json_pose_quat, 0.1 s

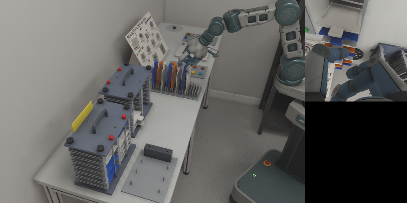R 376 -587 212, 25 -45 -86, 96 1 28, 43, tips 0 -33 158, -13 0 136, 0 29 157, 23 0 98. Base. Camera 1333 257 951, -52 -59 -62, -75 66 1
{"arm": {"position": [0.376, -0.587, 0.212], "rotation": [0.260, 0.701, 0.660, -0.066], "gripper": 0.043, "thumb": [0.000, -0.033, 0.158], "index": [-0.013, 0.000, 0.136], "middle": [0.000, 0.029, 0.157], "ring": [0.023, 0.000, 0.098]}, "base": [0.000, 0.000, 0.000]}

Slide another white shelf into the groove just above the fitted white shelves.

{"arm": {"position": [0.334, -0.592, 0.208], "rotation": [0.226, 0.580, 0.777, -0.096], "index": [-0.016, 0.000, 0.132]}}
